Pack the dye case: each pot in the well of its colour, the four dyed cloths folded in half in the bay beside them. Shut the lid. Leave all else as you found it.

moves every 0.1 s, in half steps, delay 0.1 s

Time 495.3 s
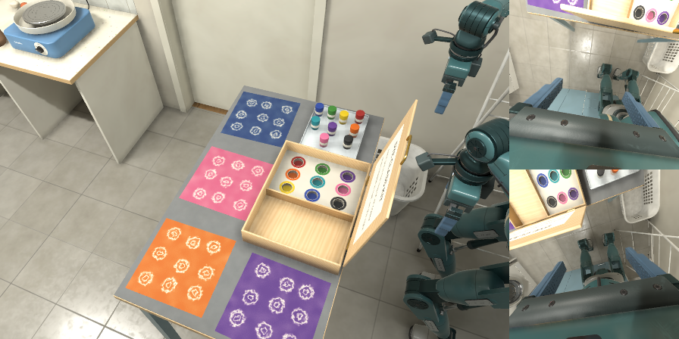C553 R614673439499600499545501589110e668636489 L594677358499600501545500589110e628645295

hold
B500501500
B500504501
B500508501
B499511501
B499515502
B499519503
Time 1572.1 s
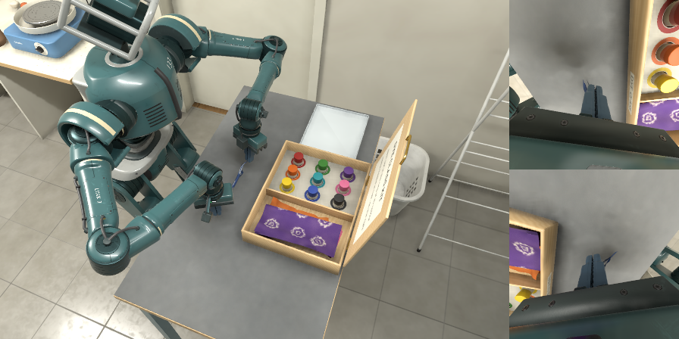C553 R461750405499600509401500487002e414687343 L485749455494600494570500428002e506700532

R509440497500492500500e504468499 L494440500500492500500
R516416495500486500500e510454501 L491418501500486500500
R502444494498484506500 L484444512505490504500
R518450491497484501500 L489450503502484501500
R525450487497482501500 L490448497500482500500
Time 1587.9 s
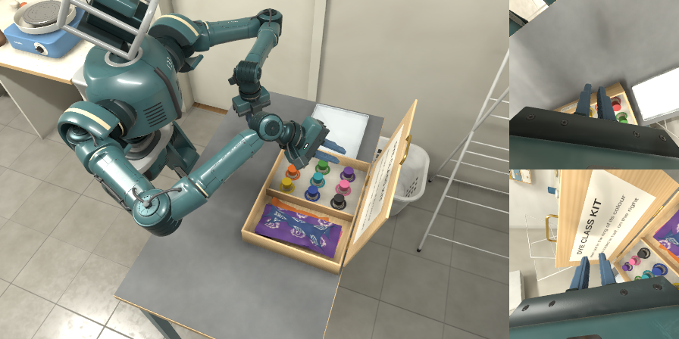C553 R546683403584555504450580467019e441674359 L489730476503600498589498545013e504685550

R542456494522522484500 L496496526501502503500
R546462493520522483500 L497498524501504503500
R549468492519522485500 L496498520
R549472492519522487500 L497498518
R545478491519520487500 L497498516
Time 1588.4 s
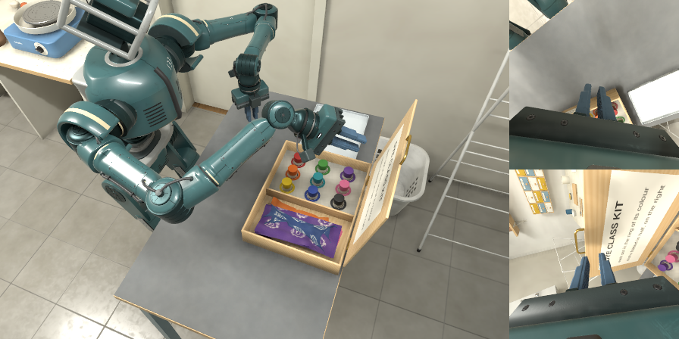C553 R557671402590543495457590494019e448673366 L488729483502600499591499543013e500684557

R538484493516516488500 L498498514502502501500
R531490493511514491500 L499498510
R525494493509510492500 L500498508
R516496497506506495500 L498498506499500502500
R509498499505504497500
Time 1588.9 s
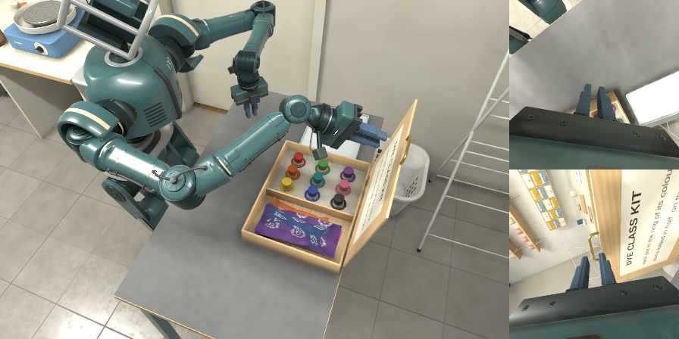C553 R567667400592536487466593512019e453673374 L487729486501600500591499542013e499683561

R504498499 L500500500
R503500499
hold
hold
R504502501
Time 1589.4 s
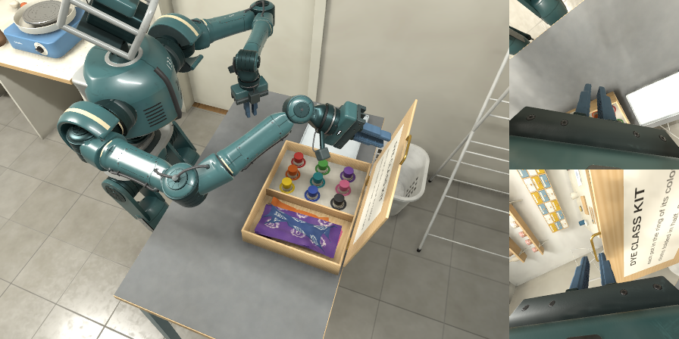C553 R568667400593535486467593515019e454673375 L487729487501600500591500542013e498683561

R509504499
R516506497
R523510494
R529512494
R533514494
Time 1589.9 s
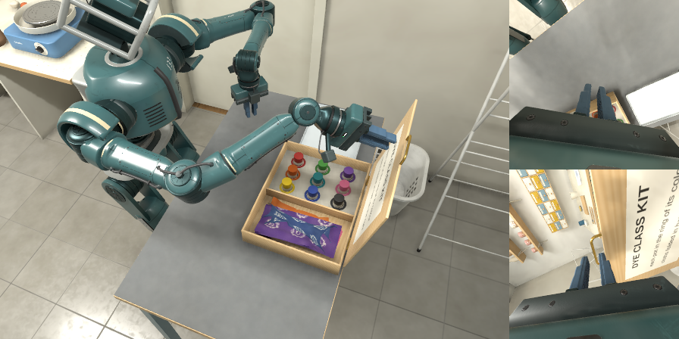C553 R572668399593535486467593515019e455673377 L487729487501600500591500542013e498683561

R535514494
R533512494
R529510494
R524508497
R520506498
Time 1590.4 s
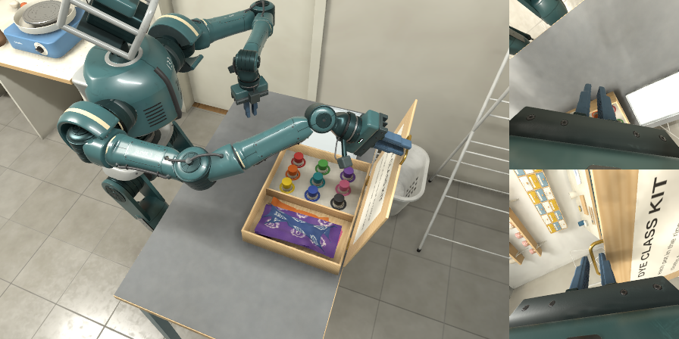C553 R581672397593535486467593515019e460672386 L487729487501600500591500542013e498683561

R515506498
R509504497
R506502500
hold
hold
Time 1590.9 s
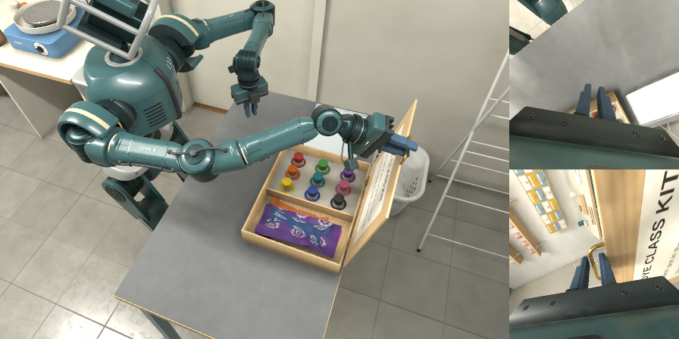C553 R584673397593535486467593515019e461672391 L487729487501600500591500542013e498683561

hold
R500500500500500500497
hold
R500500500
R500500500500500500497
hold
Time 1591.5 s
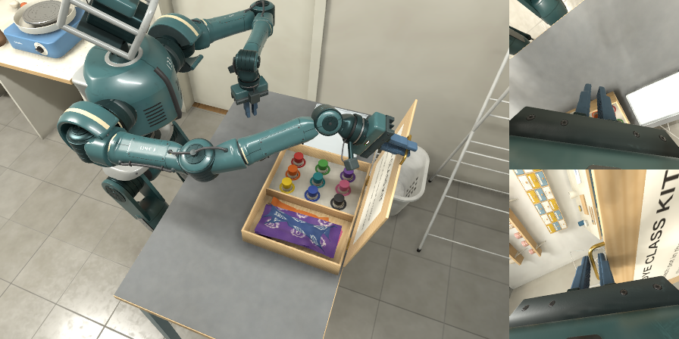C553 R584673397593535486467593515016e461672392 L487729487501600500591500542013e498683561

R500500500500500500497
hold
R500500500500500500497
hold
hold
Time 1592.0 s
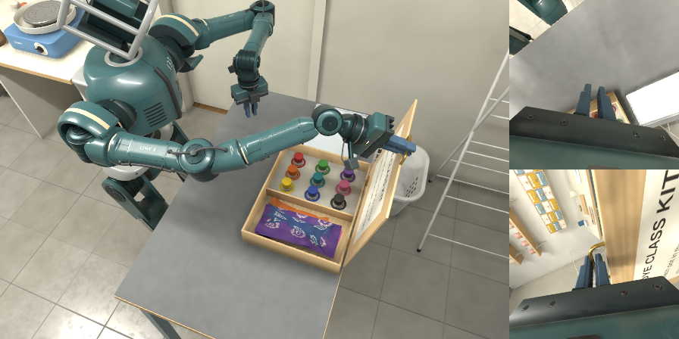C553 R584673397593535486467593515006e461672392 L487729487501600500591500542013e498683561

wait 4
R497500501
R493500502
R488498505
R484498505499500502500
R479498508
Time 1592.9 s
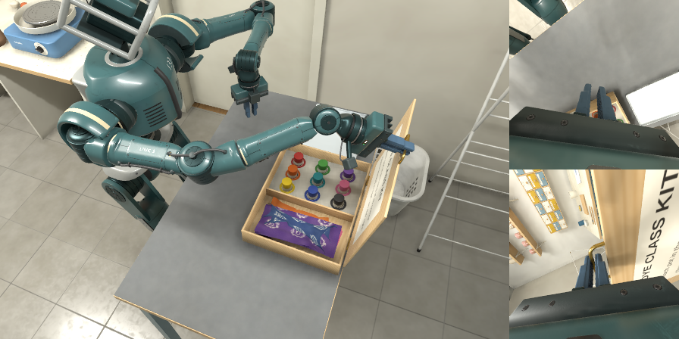C553 R583673398593535486467593515006e461672389 L487729487501600500591500542013e498683561

R472496510499500502500
R464496514501500504500
R459498517
R454498519501500504500
R448500519501500504500
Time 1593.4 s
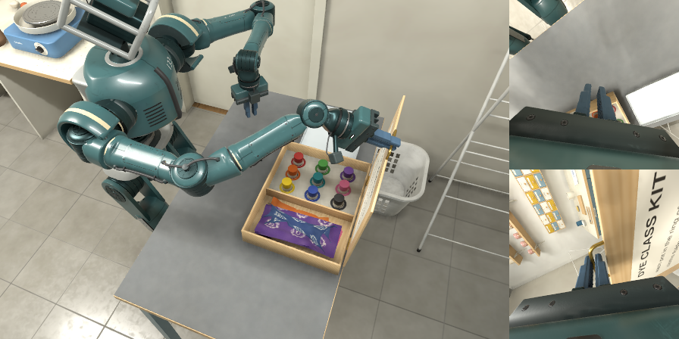C553 R575672401592537487465592516006e457673381 L487729487501600500591500542013e498683561

R443502522501500504500
R436504524500500506500
R432508525502500507500
R429512526502500507500
R429516526502500507500
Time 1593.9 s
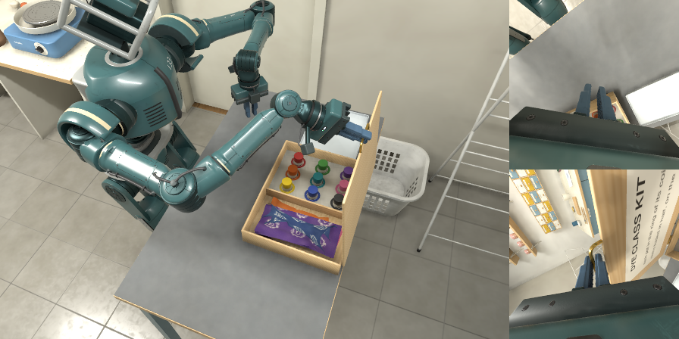C553 R559673408590541487461591517006e452675372 L487729487501600499591500542013e498683561

R429520526502500507500
R432524525502500507500
R432528525
R434530524502502507500
R434534524502502507500
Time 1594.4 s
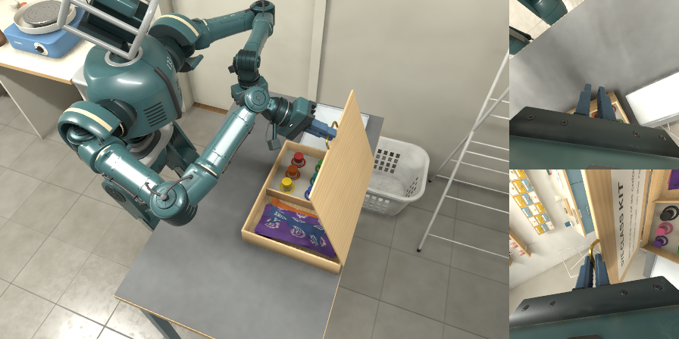C553 R540679415588545489457588519006e447678365 L487729487501600499591500542013e498683561

R436538524502500507508
R438542525502500507500
R440544523502500507500
R443548522502500507500
R445552523502500507500
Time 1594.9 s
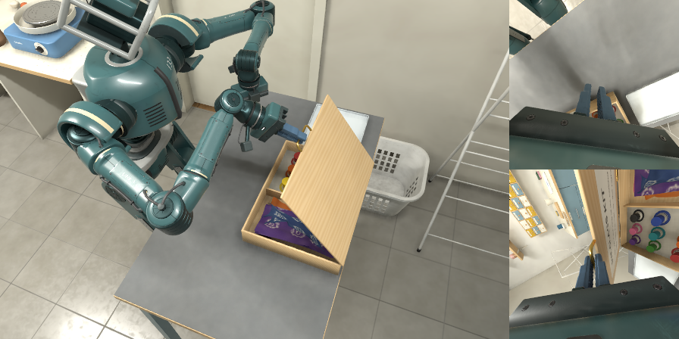C553 R523690422586551489452585521006e444683363 L487729487501600500591500542013e498683561

R445556521
R450558520503500505500
R452560519502500507500
R457562518502500507500
R459564517502500507500
